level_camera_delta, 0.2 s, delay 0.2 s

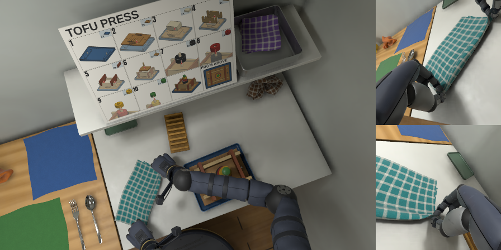R -95 1156 165, 0 100 0, -76 0 65, 0, tips 16 39 123, 16 55 124, 7 44 65, -10 43 58, -21 41 53. L -155 1156 -49, -3 100 4, 72 5 -69, 0, tips 15 -39 123, 17 -54 124, 7 -44 65, -10 -42 58, -21 -41 53. Base. Camera 1180, 1 96 30, 100 -1 0

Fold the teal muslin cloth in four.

R500500500500500500512t499489501i498511501m499499509r500499505l500498504 L500500500500500500512t500511501i498489501m499500506r500501507l500501506 B500500500
